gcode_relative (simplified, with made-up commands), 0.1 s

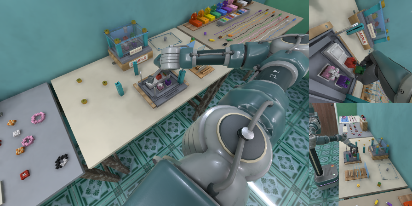R 400 -474 61, -8 -46 -89, 98 -19 0, 10, tips 15 28 124, 16 62 126, 6 45 63, -10 43 56, -22 42 51. Base. Head -48 57. Camera 98 -57 541, 37 -40 -84, -74 -67 0

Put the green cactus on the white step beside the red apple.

G91 G1 X-0.6 Y0.9 Z-0.9 A0.0 B0.0 C0.0 S0.0
